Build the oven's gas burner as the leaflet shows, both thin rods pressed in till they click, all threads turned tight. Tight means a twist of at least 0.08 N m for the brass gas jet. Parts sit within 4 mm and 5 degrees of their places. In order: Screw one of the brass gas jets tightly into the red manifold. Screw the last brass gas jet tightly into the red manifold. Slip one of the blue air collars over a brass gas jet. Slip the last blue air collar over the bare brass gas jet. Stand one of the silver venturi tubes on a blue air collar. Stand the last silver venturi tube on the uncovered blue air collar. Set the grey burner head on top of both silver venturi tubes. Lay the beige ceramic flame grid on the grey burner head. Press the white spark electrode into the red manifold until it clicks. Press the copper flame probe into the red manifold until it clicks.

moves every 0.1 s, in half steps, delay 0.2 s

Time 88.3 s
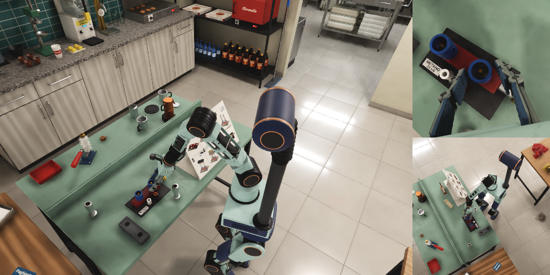C542 R431784474447584490482500598056e497652441

R517464504
R529446504500496500503
R553436501499478504500
R575436500497460508500
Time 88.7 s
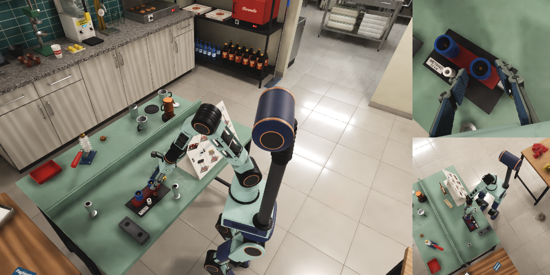C542 R433778475447584490481500598056e502649442

R592444496495448511500
R600454490493440511500
R599468486493442509500
R591482486493450505500
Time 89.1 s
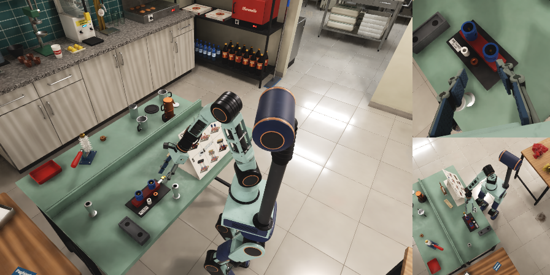C542 R450765474447580472452499588059e519641449

R564502483492464503500e475508511
R538520481494476501500e455514508
R514524486498488500500e460512505
R503516494e476508503
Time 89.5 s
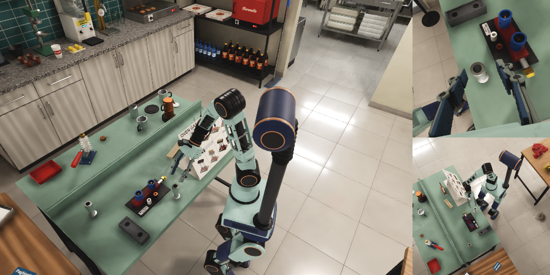C542 R467762471455576453427500569059e522640453

R500508498500498500500e488506502
hold
hold
hold
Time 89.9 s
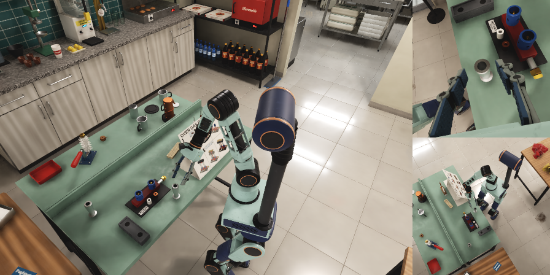C542 R468765469456575451425500566059e517642454

R495508495
R492520489
R488530485
R488534485
R488534487
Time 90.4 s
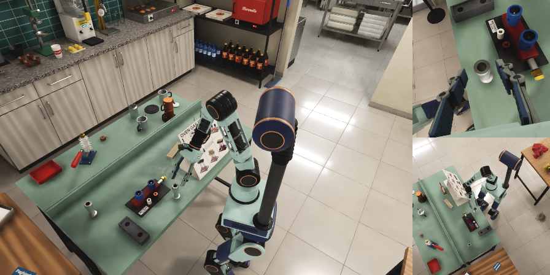C542 R467767468457575451425500566059e514643454

R490532489
R493526491
R495518493
hold
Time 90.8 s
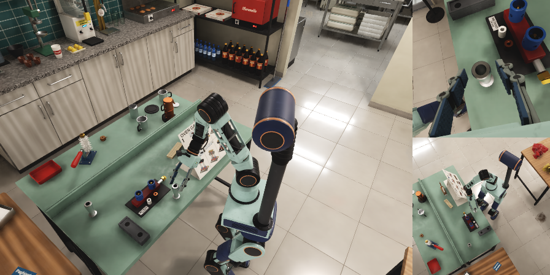C542 R464775465457575451425500566059e506647455

hold
R500500500
R500500500500500498460
R500500500500500498460
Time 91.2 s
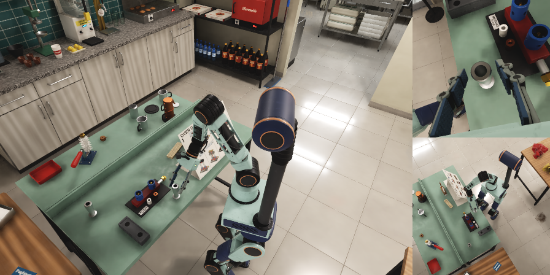C542 R464777464456575451425500566059e504648455

R500500500500500500460
R500500500500500500460
R500500500500500500464
hold
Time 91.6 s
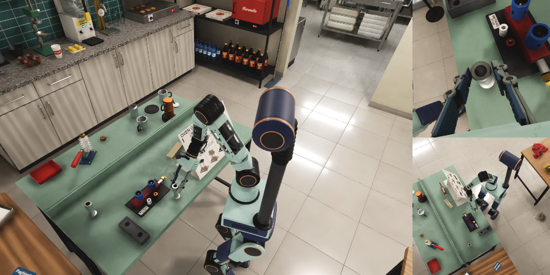C542 R464777464457576451425500566036e504648455

hold
hold
R500494500
R498484500500502500500
R492466501500508500500
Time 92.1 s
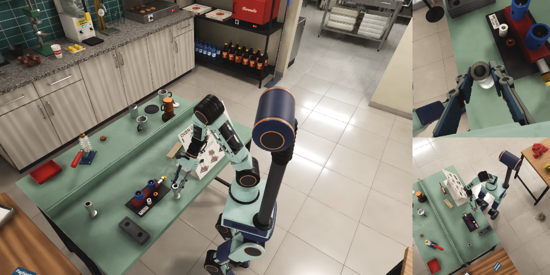C542 R464777464457576451425500566034e504648455

R480448505498514500500
R457434514498528502500
R434428521500542502500
R418430523500552500500
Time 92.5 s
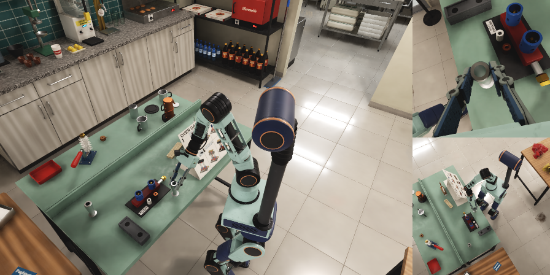C542 R462770465454576453429501570034e512644453

R411436526498556500500
R411448528498550502500
R421464525500542502500
R438488519500532502500
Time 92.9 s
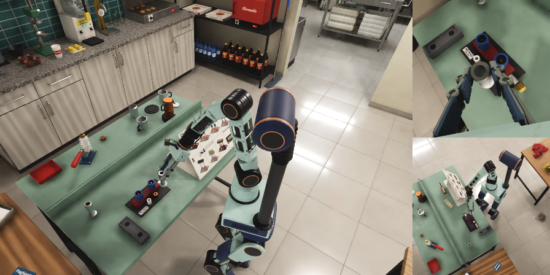C542 R445756470441576472458501591034e530638450

R459508512500520502500
R481516507
R494514503500502500500
hold
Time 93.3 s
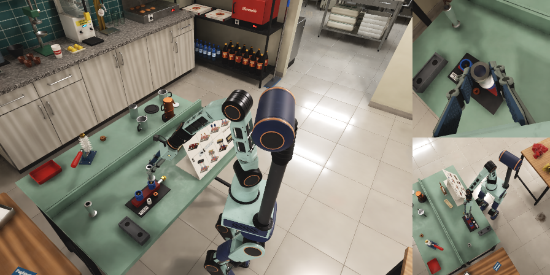C542 R432752474436576486479501598034e528638448

hold
R502500500
hold
hold
R502506500
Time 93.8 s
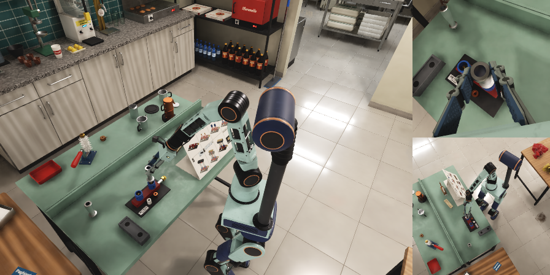C542 R431754474436576487482501598034e526639447

R502512498
R502516498e481504491
R502518500e481506491
R500518500e481506495
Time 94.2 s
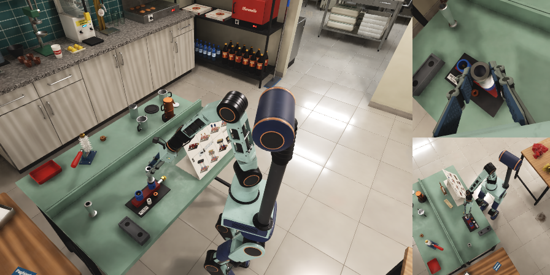C542 R431756474436576487482501598034e525639447

R500516500
R502510500
R502508500
hold
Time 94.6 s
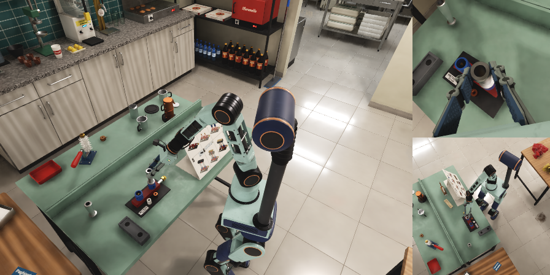C542 R431760474436575487482501598034e520640446

R500502500502500498500
hold
hold
R502504500500500500518
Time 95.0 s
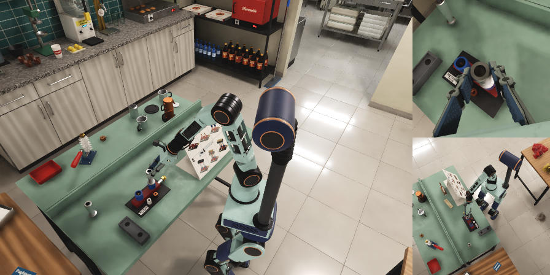C542 R431760474436576488482500598034e520641446

hold
R500502500
hold
hold
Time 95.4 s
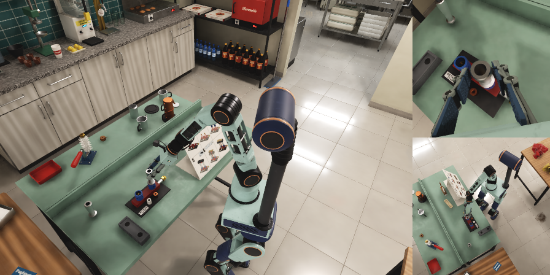C542 R431761474436576488482500598051e519641445

hold
R502494500
R504488501
R510478503
R515470504
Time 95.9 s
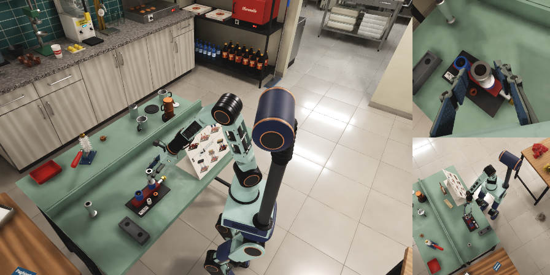C542 R431760474436576488482500598053e520640446

R510466503
R496468501500500500503
R458474492500498500500
R421480481498496502500
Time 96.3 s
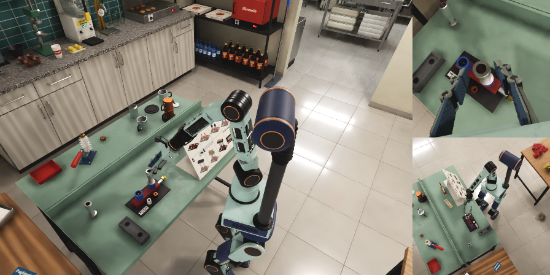C542 R434753475436576488482500598053e528638447

R399492467498496502500
R396498462501496504503
R395502456501496506500
R397506454499496506500e425534468
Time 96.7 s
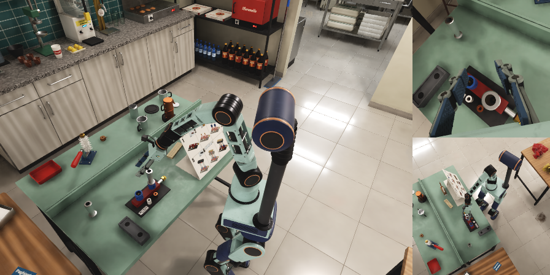C542 R416750470436575486479501598057e520640444

R397510452499494504500
R400514449499494504500
R402518449499494506500
R402520447499496506500
